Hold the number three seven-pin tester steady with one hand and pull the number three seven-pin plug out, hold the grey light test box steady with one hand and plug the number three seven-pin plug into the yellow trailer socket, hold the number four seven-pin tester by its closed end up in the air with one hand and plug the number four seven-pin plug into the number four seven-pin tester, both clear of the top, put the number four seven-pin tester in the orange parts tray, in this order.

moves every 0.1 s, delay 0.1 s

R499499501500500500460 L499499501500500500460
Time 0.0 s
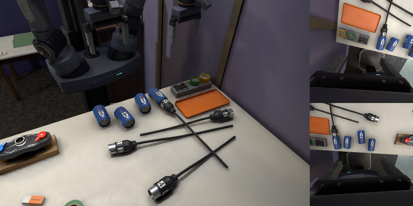C542 R469584413500600500419500442110e397528445 L536596455500600500419500442110e505530527

R499502504498500499460 L498495499501500500460
R500507508496500497460 L497488496502500500460
R501514516493501494500 L494484489504500499500
R504522524490501492500 L491483481505500499500
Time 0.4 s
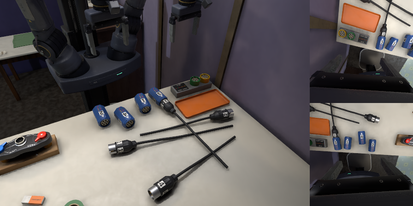C542 R470588418506600492418500443090e393527447 L535591452500600505419503442092e505530524

R506529529490501493466 L488493471506500499460
R508532530492500494500 L485508464507500499473
R512535531493500495500 L484522460507500499500
R515536529494501495500 L485529463506500500500
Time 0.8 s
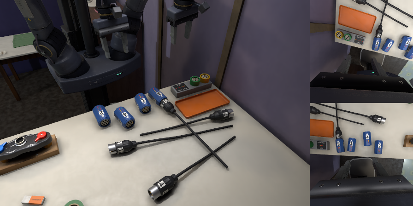C542 R473601428513597481418500443063e391526451 L529594439502599513419509442057e507534507

R518538529494501495500 L486533467504501500500
R521540527494500495500 L487536471504501500500
R524540523495500496500 L488539473504500499500
R527542520495500496500 L489545474504500499500
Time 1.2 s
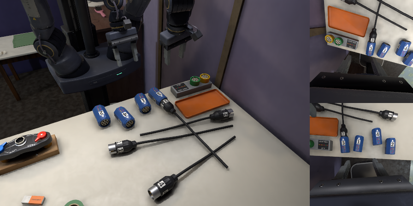C542 R484620440519594472417500444063e402526453 L523612424502598521419514444057e506542490

R528541516495500496500 L491548477503500499500
R529540513495500496500 L491551481503501500500
R530537508495500496500 L493549486503501500500
R531538503495500496500 L495548491
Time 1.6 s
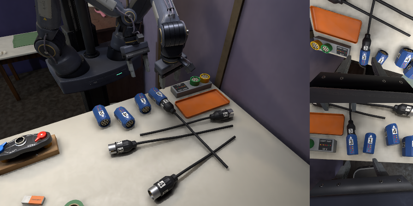C542 R495635444523591466417500444063e422531459 L520630417503597526418517445057e506552477

R526533500496500497500 L497539495501500499500
R518523498497500498500 L498528498
R510512498 L498516499500500500500
hold
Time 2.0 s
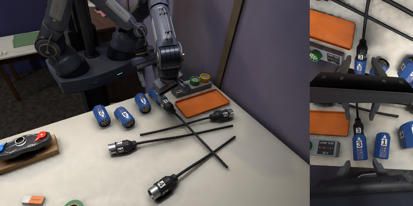C542 R503645444525589462417499444063e435536464 L520643416503596527418518445057e507558472

R500500500500500499500
hold
L499499501
hold
hold
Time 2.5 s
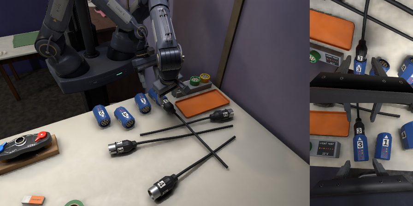C542 R504646443526589462417500444063e435536464 L520644416503596527418518445057e507558472

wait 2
R500504498 L499505502
R502511495 L500512504
R505519492 L500520506
R507523491 L500524507
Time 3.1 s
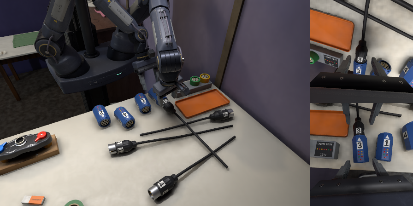C542 R505650441525589462417500444063e438539464 L520648417503596527418518445057e507559472

R506522491 L500524508
R505518492 L500520507
R503512495 L499513505
R501507497 L499508503
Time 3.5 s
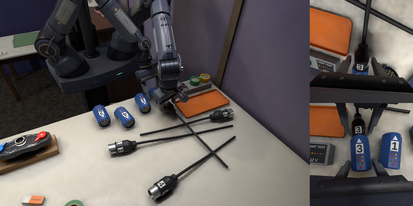C542 R507658438525589462417500444063e445544464 L520657420503596527418518446057e509561471

R500503499
hold
hold
R499499501500500500460 L499499500500500500460
R499499501500500500460 L499499500500500500460
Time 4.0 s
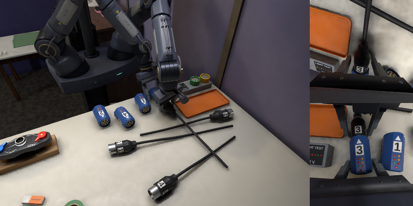C542 R508659438525589462417500444063e445544464 L520658420503596527418518445057e509561471

R499499501500500500460 L499499500500500500460
R499499500500500500460 L499499500500500500460
R499499500500500500490 L499499500500500500460
R499499500500500500490
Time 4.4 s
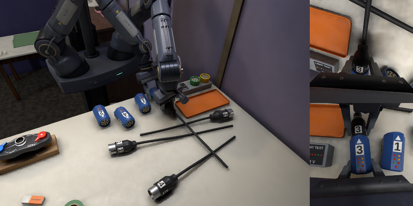C542 R508659438525589462417500444050e445544464 L520658420503596527418517445041e509561471

R499499500500500500490 L499499501
hold
hold
hold
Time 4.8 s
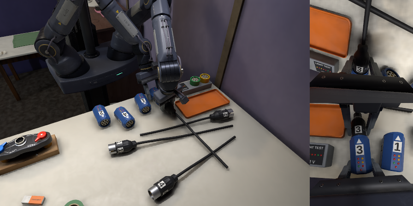C542 R508659438525589462417500444050e445544464 L520658420502596527418517445041e509561471

hold
R498500503 L502498497499500499500
R497501506 L504498494
R496502509501500500500 L506497491498500498500
R495502511501499501500 L508496489497500498500
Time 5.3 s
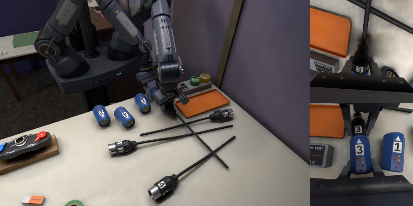C542 R508659437526589462417500444050e446545464 L520658420502596528418518446041e509562470

R494502512 L510496487
L511496485
R494500510 L511497484497500498500
R494498508501500500500 L510498485498500499500
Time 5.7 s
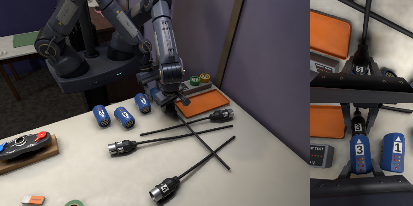C542 R507659439526589462417500444050e445544465 L524658415503596526418517445041e509564469

R496498503 L503500494501500500500
hold
hold
hold
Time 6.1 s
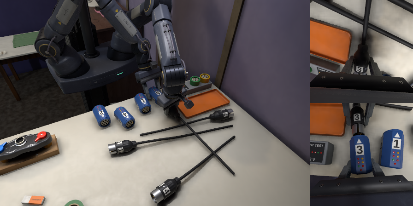C542 R507659439526589462417500444050e445544465 L524658414503596527418518445041e509566467

hold
hold
L498498501
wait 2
L499498500
hold
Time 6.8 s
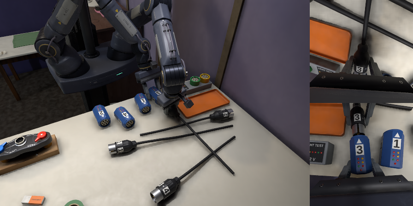C542 R507659439526589462417500444050e445544465 L524658414503596527418518445041e509566468

hold
hold
hold
R499499500500500500513 L499494500498500499500
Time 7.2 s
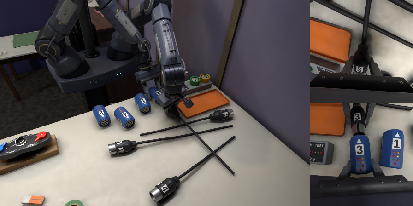C542 R507659439526589462417500444050e445544465 L524658414503596527418518445041e509566468

L500487499495500497500
L503480498491500494500
L507476497487500492500
R499499501 L514481496485500491500
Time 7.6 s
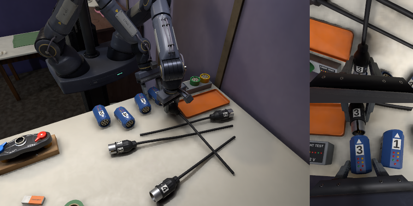C542 R507659439526589463417500444063e445544465 L525651413510598515419517443041e508557474

R499497501 L520488497485500491500
R496489505 L527491499485500491500
R493481508500501500518 L532490501485501492500e509486523
R492475511501504501500 L536488504484501491500e511486525
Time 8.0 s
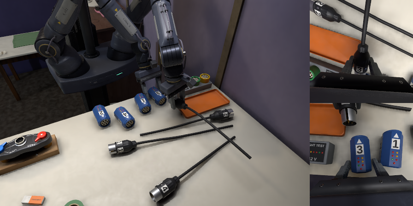C542 R506655441526589462417501445063e441541465 L537647412522597493421514440041e509549483

R491474511504508503500 L539487508484501491500e508486526
R493478509508515504500 L540486512484501491500
R495486506511521505500 L538485515484501491500
R499491504513524505500 L535485518484501491500
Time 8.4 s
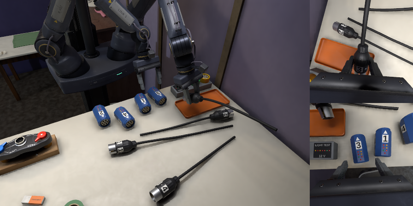C542 R503647444516593466409501458081e437538460 L551642416532591474421510439041e512543494

R502492503514525504500 L533484523484501490500
R504493502514524503500 L528484525485501490500
R506494501514523502500 L522485526486501491500
R508495500514524500500 L516487527486502492500
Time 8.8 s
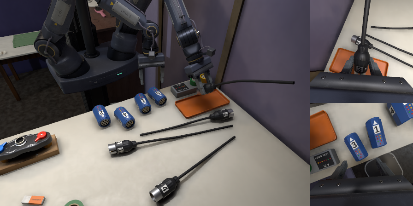C542 R505643445502598483400501493081e439542454 L565636425542578454421506438041e509537503

R509495500513523499500 L512487527486502492500e472491490
R511495500513524498500 L509485531485502491500e475494487
R513496500514525497500 L509484535484501490500
R514497500514525495500 L506486535484501489500
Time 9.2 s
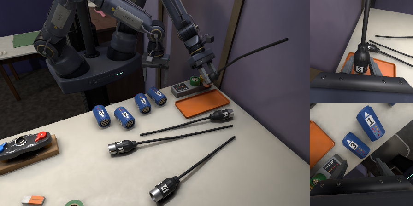C542 R509642445501600502404500528081e441545448 L570631437549561438420502440041e499534500

R515498499513523494500 L503488533485501489500
R516498499512524492500 L499489530485502490500
R516499498512525491500e495503485 L497490527485502490500
R516500498511525490500e493502486 L495492525486502490500
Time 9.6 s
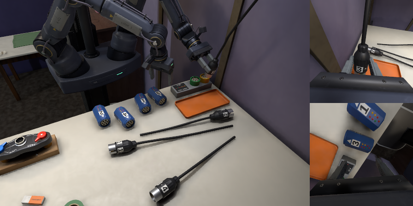C542 R516641445514597518420501560081e439546442 L572627451554539425419500441041e504535501

R516501498510525490500e494501489 L494495523487502491500
R515503500509523490500 L494497517491502494500
R515505500508522489500 L495498512494501496500
R512506500505517491500 L496499506
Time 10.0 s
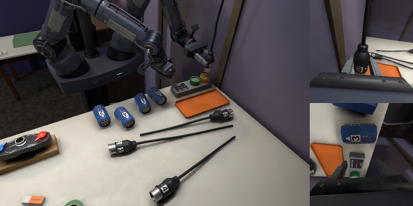C542 R524642444535591523446500584081e437546439 L570625459556521420418500443041e511540500

R508506500503511494500 L498499502
R504504500
R501501500501502499500
hold
